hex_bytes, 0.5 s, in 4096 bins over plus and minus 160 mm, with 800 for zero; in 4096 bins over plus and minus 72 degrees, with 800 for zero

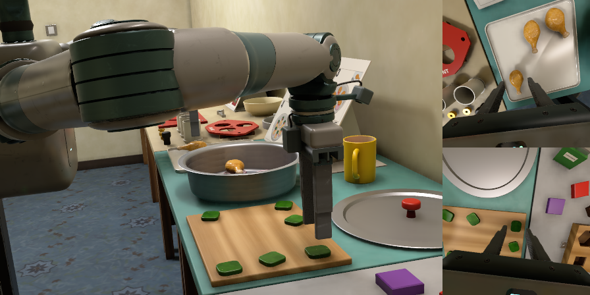R 127 325 779, 0 100 0, 15 0 -99, 52. L -102 320 1549, 0 100 0, 6 0 -100, 64. Base. Camera 391, -2 24 97, 100 7 0

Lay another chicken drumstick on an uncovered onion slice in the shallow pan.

80080080080080080098C7F380D9F78017FE7D67F3800800800
